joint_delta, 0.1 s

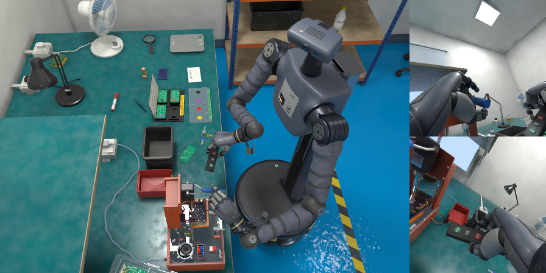R joints 30 3 -69 117 -33 -115 73, 446 18 214, 38 -4 -92, 86 -35 37, 20, tips 16 22 124, 15 69 126, 6 45 63, -10 43 56, -22 41 51. L joints 11 27 5 83 139 -72 -70, 513 228 293, 21 -96 -18, -34 10 -93, 27, tips 15 -18 125, 15 -76 125, 6 -44 74, -10 -41 66, -22 -40 60. Torso joints 738. Base. Camera 758 838 1542, -19 -56 -81, -95 32 0

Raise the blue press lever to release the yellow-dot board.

R476503510478487525549485t501526493i504473491m500500500r501500500l500500500 L489535496556491555576499t500500500i501501500m500500500r500500500l500500500 B500500500
